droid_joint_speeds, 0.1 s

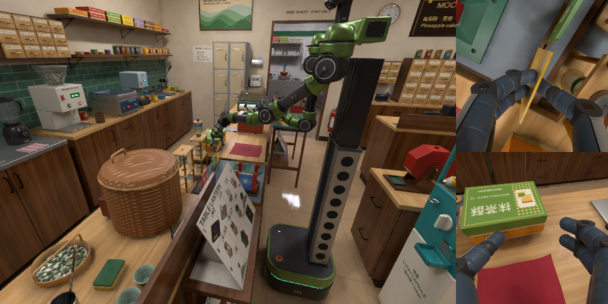R joints 24 -8 118 48 -72 52, 572 -338 1138, 82 -24 -53, -20 -97 14, 65, tips 0 -42 145, 12 41 146, -12 41 146. L joints -31 42 40 139 69 62, 657 -28 1002, -7 18 -98, 91 41 1, 0, tips 0 10 143, 12 -2 143, -12 -9 146. Torso joints 818. Base. Camera 298 1261 1611, 20 -88 -42, -97 -22 1

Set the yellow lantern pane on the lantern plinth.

[0.00, 0.00, 0.00, 0.00, 0.00, 0.00, 0.48, 0.000, 0.000, 0.000, 0.000, 0.000, 0.000, 0.000, 0.000, 0.000, 0.04, -0.66, 1.41, 0.07, 0.00, -0.07, 1.00, 0.000, 0.000, 0.000, 0.000, 0.000, 0.000, 0.000, 0.000, 0.000, 0.000, 0.000, 0.000, 0.00]
